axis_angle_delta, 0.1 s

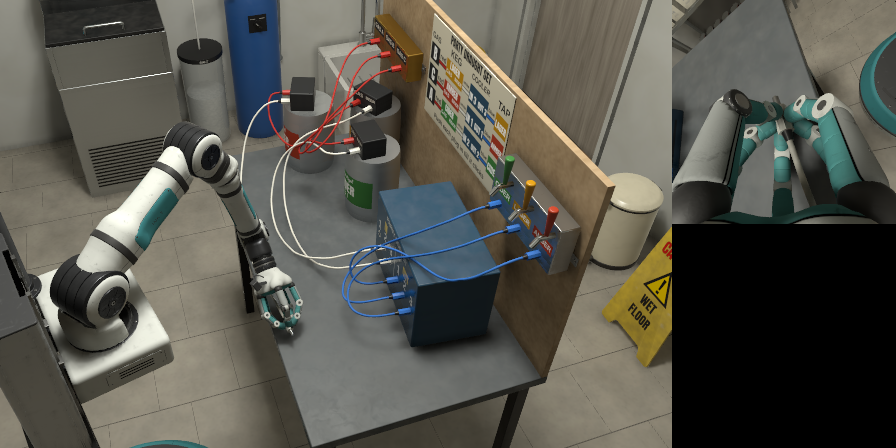R 487 8 49, -7 -79 -61, 5 61 -79, 15, tips 0 -16 143, 13 -4 142, 10 10 142, -11 11 142, -13 -5 142. Base. Camera -19 -1020 1452, 39 62 -68, 84 -54 0

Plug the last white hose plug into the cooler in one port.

position: 0.5 0.9 2.7; rotation: -0.06 -0.07 1.00 5.7; gripper: 0.0; thumb: 0.0 1.7 -1.2; index: -2.6 0.8 -2.0; middle: -2.0 -2.1 -2.2; ring: 2.0 -2.0 -2.1; little: 2.6 0.9 -2.2
base: 0.0 0.0 0.0
